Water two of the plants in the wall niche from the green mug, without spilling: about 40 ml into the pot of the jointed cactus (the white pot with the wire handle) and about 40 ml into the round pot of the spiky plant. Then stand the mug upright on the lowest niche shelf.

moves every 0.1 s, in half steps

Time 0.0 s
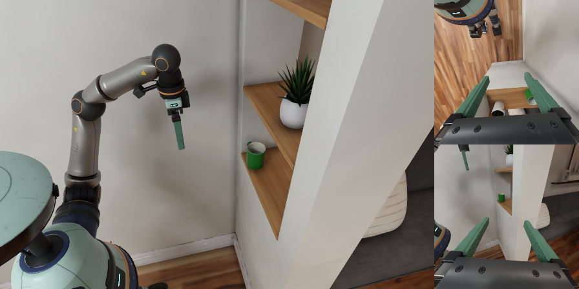C540 R510650262519516597597510479080e447690209 L465619396500600499479501598080e404593404

hold
R500496500 L500496500
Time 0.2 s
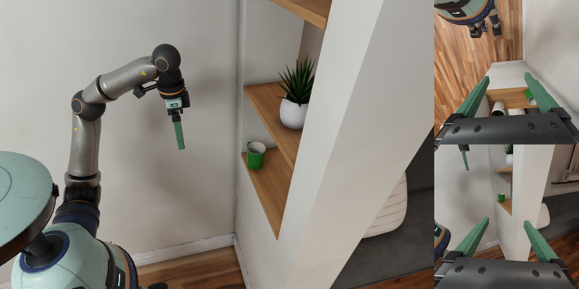C540 R510650262519516597597510479080e447690209 L465619396500600499479501598080e404594404

R500486500e500486500 L500486500e500486500
R500472500e500470500 L500472500e499470502
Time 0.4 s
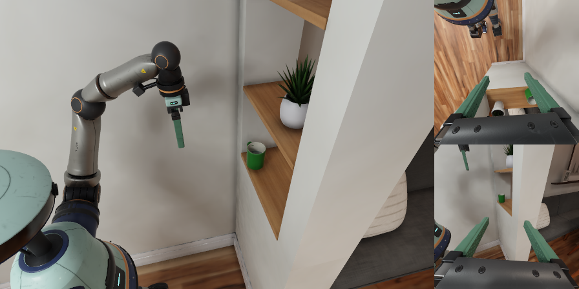C540 R510647261519516597597510479080e447689209 L465617396500600499479501598080e404593404

R500460500e500460500 L500460500e500460500
R500450500e503454499 L500450500e503458495
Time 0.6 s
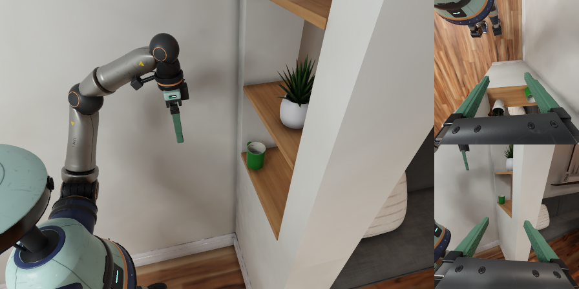C540 R510644262519516597597510479080e447684209 L465613397500600499479501598080e404588404

R500450500e503452499 L500450500e502456492
R500454500e501454498 L500454500e500454491
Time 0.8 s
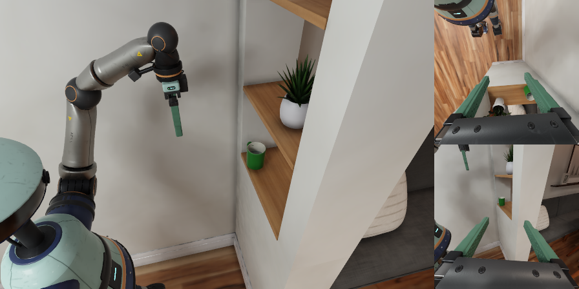C540 R510637262519516597597510479080e448679208 L465606396500600499479501598080e404583403

R500458500e500458500 L500458500e498458495
R500458500e500460500 L500458500e500458500
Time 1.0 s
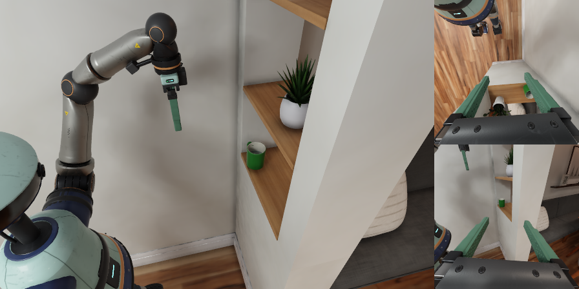C540 R510632262519516597597510479080e448674208 L465602396500600499479501598080e404579402

R500460500e499460502 L500460500e500460504
R500460500e500460500 L500460500e499458502
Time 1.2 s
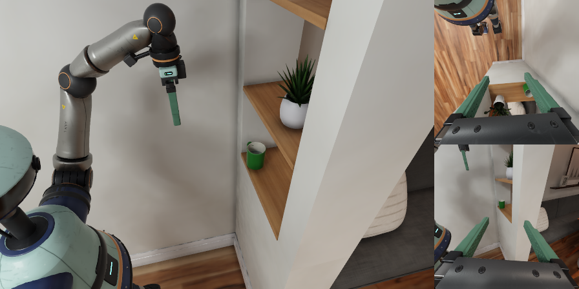C540 R510628262519516597597510479080e448670208 L465597396500600499479501598080e404574403

R500458500e500458500 L500460500e500458500
R500458500e500458500 L500458500e501458498
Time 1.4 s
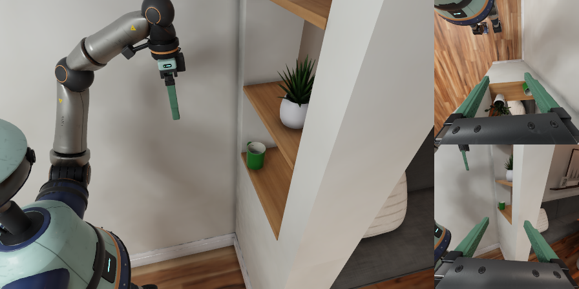C540 R510623262519516597597510479080e448665208 L465593396500600499479501598080e404569403

R500460500e500460500 L500460500e499460502
R500464500e497462501 L500464500e500462509
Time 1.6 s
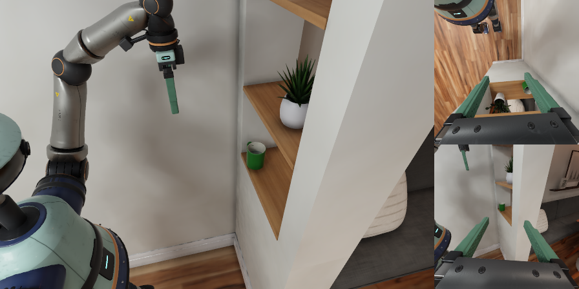C540 R510619262519516597597510479080e448661208 L465588396500600499479501598080e404565403

R500474500e495470502 L500474500e496464512
L500486500e496478507
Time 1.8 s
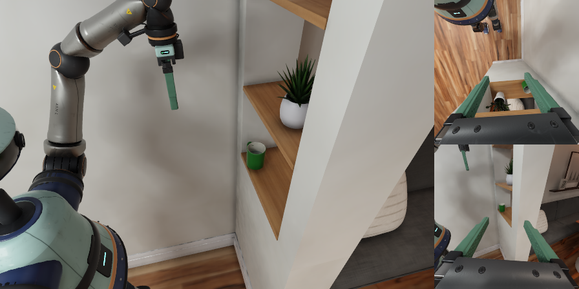C540 R510617262520516597597510479080e447657209 L465586396500600499479501598080e404561404

R500498500
hold
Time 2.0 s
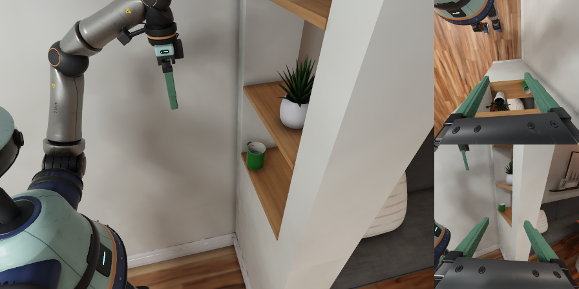C540 R510617262519516597597510479080e447657209 L465586396500600499479501598080e404560404

hold
L500500500
hold
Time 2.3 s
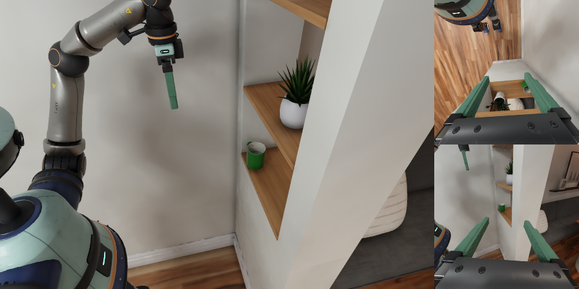C540 R510616262519516597597510479080e447657209 L465586396500600499479501598080e404560404

L504504500496502500500
L510510498491504500500
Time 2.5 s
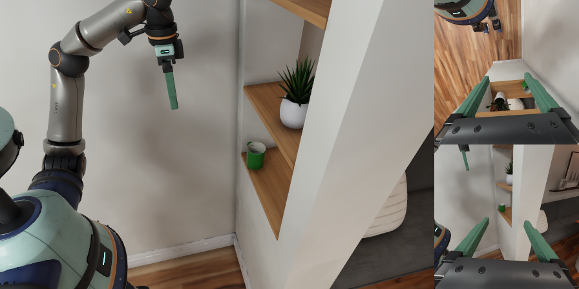C540 R510616261519516597597510479080e447657209 L466586396500600498480502598080e404561405

L522520498480506499500e522522536
L536532496470508498500e534540556
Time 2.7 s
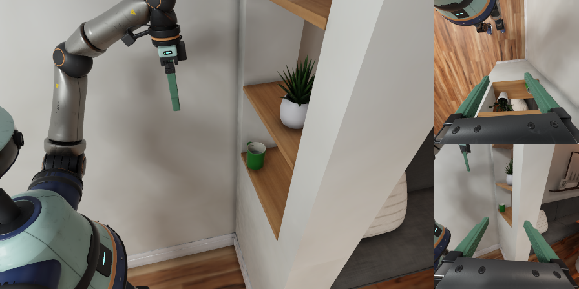C540 R510616261519516597597510479080e447657209 L468588396501600492482508598080e406563408

L553546494457508496500e543558572
L566558490447510493500e550576578
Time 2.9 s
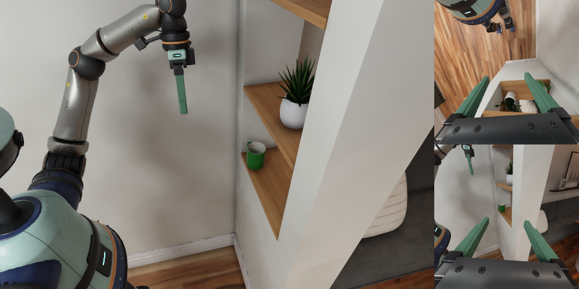C540 R510616261519516597597510479080e447657209 L473593395502597477485523596080e410569416

L574568487441506492500e544582571
L578574484438502493500e536582560
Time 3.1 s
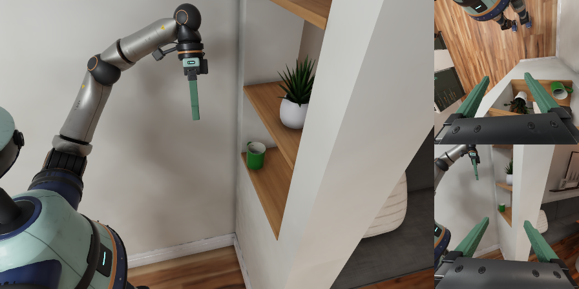C540 R510616262519516597597510479080e447657209 L481601394504590456489544589080e416578424

L581574479439496491500e532580551
L580576476439492491500e531592548
